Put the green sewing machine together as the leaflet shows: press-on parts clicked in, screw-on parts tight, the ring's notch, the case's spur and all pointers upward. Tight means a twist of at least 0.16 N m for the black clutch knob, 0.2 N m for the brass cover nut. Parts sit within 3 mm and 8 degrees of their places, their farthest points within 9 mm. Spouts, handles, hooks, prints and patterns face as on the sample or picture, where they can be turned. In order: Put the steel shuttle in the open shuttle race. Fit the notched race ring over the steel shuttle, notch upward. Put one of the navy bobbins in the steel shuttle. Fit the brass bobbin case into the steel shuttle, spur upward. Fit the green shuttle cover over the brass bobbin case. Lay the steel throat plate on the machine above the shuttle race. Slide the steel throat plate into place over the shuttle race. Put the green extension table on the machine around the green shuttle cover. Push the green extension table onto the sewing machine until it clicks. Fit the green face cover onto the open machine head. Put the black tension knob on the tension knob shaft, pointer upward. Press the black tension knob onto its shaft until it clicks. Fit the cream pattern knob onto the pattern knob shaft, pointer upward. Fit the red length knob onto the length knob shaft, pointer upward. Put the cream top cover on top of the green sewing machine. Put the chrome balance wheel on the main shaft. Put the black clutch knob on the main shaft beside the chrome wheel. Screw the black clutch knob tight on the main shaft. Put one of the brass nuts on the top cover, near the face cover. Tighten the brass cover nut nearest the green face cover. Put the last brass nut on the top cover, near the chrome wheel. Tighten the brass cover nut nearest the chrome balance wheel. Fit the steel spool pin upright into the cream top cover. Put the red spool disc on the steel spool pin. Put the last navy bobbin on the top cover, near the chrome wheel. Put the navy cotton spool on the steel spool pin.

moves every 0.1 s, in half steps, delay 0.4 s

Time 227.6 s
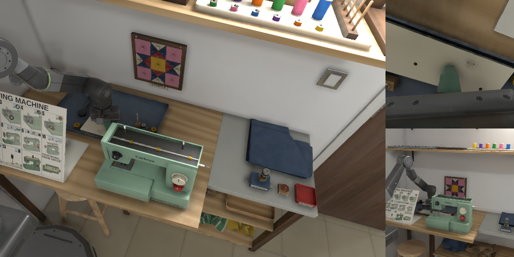C551 R431719419500600500401500483000e387594371

R498502501
R499488498
R499470498
R499456498
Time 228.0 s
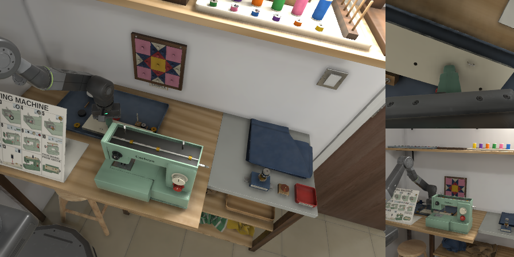C551 R431719422500600500401500483000e388596373

R499454498
R499464498
R499478498
hold
